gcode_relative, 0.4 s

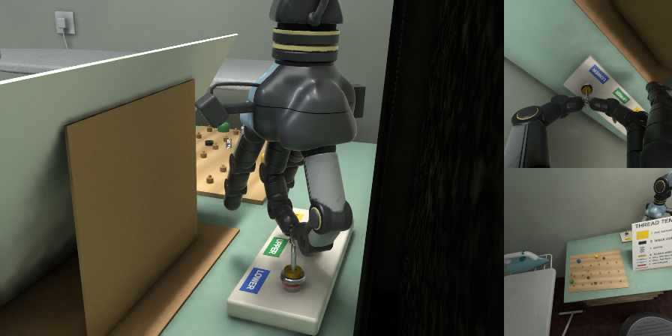R 786 -117 844, 0 -1 -100, -57 82 0, 8, tips 0 -19 158, 30 106 170, 0 12 160, -30 105 170. Camera 843 -566 1077, -21 92 -34, 97 23 2

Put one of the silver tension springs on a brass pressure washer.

G91 G1 X0.1 Y0.2 Z-3.7 A0.0 B0.0 C0.0 S0.0
